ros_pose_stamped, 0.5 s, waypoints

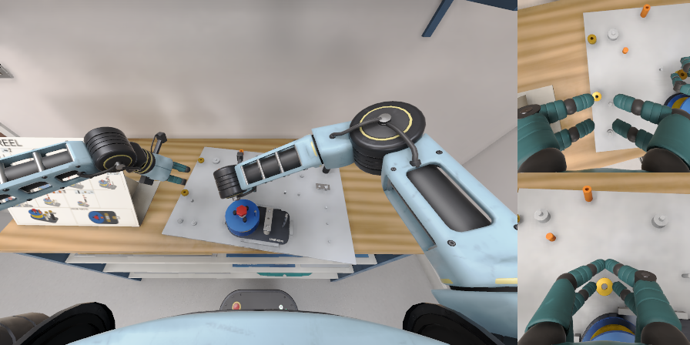R 488 60 67, 56 -4 -83, -8 -100 -1, 0, tips 19 -4 131, 19 8 131, -19 20 131, -19 -18 131. L 464 265 145, 41 -11 -90, -25 -97 0, 21, tips 19 18 109, 19 -18 109, -19 -19 109, -19 19 109. Base. Head 0 52. Camera 129 2 582, 62 0 -78, 0 -100 0
right_pose: {position: {x: 0.4876, y: 0.0599, z: 0.0669}, orientation: {x: 0.955, y: -0.040, z: 0.294, w: 0.009}}
right_gripper: {position: 0.0000}
right_thumb: {thumb_x: 0.0186, thumb_y: -0.0041, thumb_z: 0.1311}
right_index: {index_x: 0.0186, index_y: 0.0081, index_z: 0.1313}
right_middle: {middle_x: -0.0186, middle_y: 0.0200, middle_z: 0.1310}
right_ring: {ring_x: -0.0186, ring_y: -0.0180, ring_z: 0.1310}
left_pose: {position: {x: 0.4636, y: 0.2655, z: 0.1448}, orientation: {x: 0.967, y: -0.125, z: 0.218, w: 0.028}}
left_gripper: {position: 0.0205}
left_thumb: {thumb_x: 0.0185, thumb_y: 0.0182, thumb_z: 0.1089}
left_index: {index_x: 0.0186, index_y: -0.0185, index_z: 0.1092}
left_middle: {middle_x: -0.0186, middle_y: -0.0190, middle_z: 0.1089}
left_ring: {ring_x: -0.0186, ring_y: 0.0186, ring_z: 0.1090}
base: {forward: 0.0000, left: 0.0000, turn_left: 0.000}
head: {pan: 0.001, tilt: 0.899}

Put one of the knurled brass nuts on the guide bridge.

right_pose: {position: {x: 0.4853, y: 0.0564, z: 0.0725}, orientation: {x: 0.955, y: -0.051, z: 0.293, w: 0.013}}
right_thumb: {thumb_x: 0.0186, thumb_y: -0.0004, thumb_z: 0.1294}
right_index: {index_x: 0.0186, index_y: 0.0024, index_z: 0.1292}
right_middle: {middle_x: -0.0186, middle_y: 0.0160, middle_z: 0.1299}
right_ring: {ring_x: -0.0186, ring_y: -0.0143, ring_z: 0.1300}
left_pose: {position: {x: 0.4639, y: 0.2654, z: 0.1447}, orientation: {x: 0.968, y: -0.125, z: 0.218, w: 0.028}}
left_gripper: {position: 0.0206}
left_index: {index_x: 0.0186, index_y: -0.0186, index_z: 0.1086}
left_middle: {middle_x: -0.0186, middle_y: -0.0190, middle_z: 0.1088}
left_ring: {ring_x: -0.0186, ring_y: 0.0185, ring_z: 0.1091}
